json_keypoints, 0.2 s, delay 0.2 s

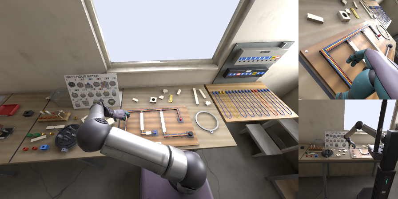R 456 334 922, 0 -1 -100, 33 -94 1, 75, tips 15 1 124, 23 92 126, 6 92 125, -10 41 65, -22 40 58. Base. Head -4 51. Camera 18 151 1673, 63 -5 -77, -7 -100 0
{"arm": {"points": [456.6, 335.9, 1042.0, 440.3, 379.2, 921.5, 471.9, 289.3, 922.6], "thumb": [14.8, 1.4, 124.0], "index": [23.1, 91.9, 125.5], "middle": [6.1, 91.6, 125.1], "ring": [-9.6, 40.6, 65.0], "little": [-21.6, 39.6, 58.0]}, "base": [0.0, 0.0, 0.000], "head": [-0.070, 0.884]}

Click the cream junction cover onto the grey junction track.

{"arm": {"points": [460.8, 432.5, 1031.3, 435.8, 472.5, 911.1, 485.6, 391.1, 911.6], "thumb": [15.0, 0.8, 123.6], "index": [22.8, 92.1, 125.1], "middle": [6.0, 91.7, 125.0], "ring": [-9.6, 40.7, 66.4], "little": [-21.6, 39.5, 59.7]}, "base": [0.1, 0.0, 0.000]}
